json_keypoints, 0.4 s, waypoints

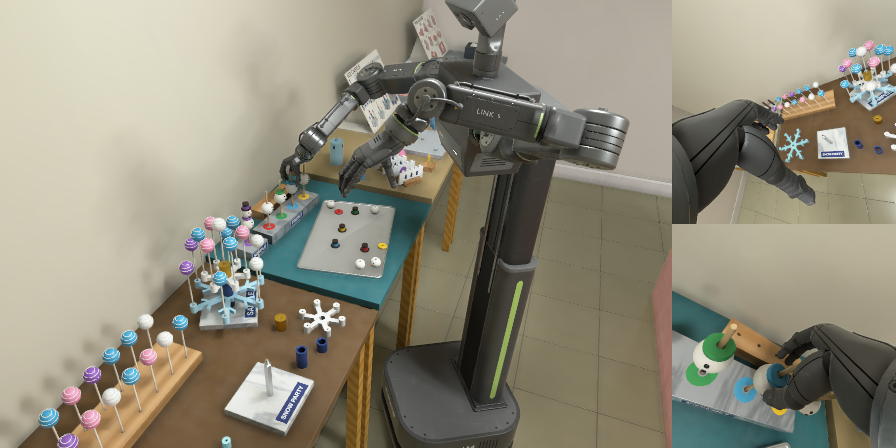R 522 -399 124, 0 0 -100, 65 -76 0, 41, tips 13 12 104, 20 66 105, 5 66 105, -9 34 54, -18 32 50. L 427 376 532, 0 0 -100, -100 0 0, 81, tips 13 10 103, 18 -89 104, 3 -90 105, -11 -90 102, -24 -88 86. Base. Camera 638 1276 1058, -13 -82 -56, -99 16 0
{"right": {"points": [521.7, -398.9, 244.4, 502.1, -375.7, 124.3, 541.9, -422.2, 124.5], "thumb": [12.8, 12.3, 104.4], "index": [20.3, 66.0, 105.1], "middle": [5.1, 66.2, 105.5], "ring": [-8.6, 34.1, 54.5], "little": [-18.2, 32.5, 50.0]}, "left": {"points": [427.4, 375.6, 651.9, 377.0, 375.4, 532.0, 477.6, 375.6, 531.9], "thumb": [12.6, 10.4, 103.3], "index": [17.8, -89.1, 104.2], "middle": [3.4, -89.6, 105.2], "ring": [-10.6, -90.1, 102.1], "little": [-23.7, -87.9, 85.7]}, "base": [0.0, 0.0, 0.000]}

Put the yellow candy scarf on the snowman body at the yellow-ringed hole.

{"right": {"points": [521.4, -398.9, 277.4, 501.7, -375.7, 157.4, 541.7, -422.3, 157.5], "thumb": [12.1, 12.5, 104.4], "index": [20.2, 65.7, 105.0], "middle": [5.1, 66.3, 105.5], "ring": [-8.6, 34.2, 55.1], "little": [-18.1, 32.4, 49.5]}, "left": {"points": [427.6, 375.6, 651.9, 377.2, 375.5, 531.9, 477.8, 375.6, 531.8]}}
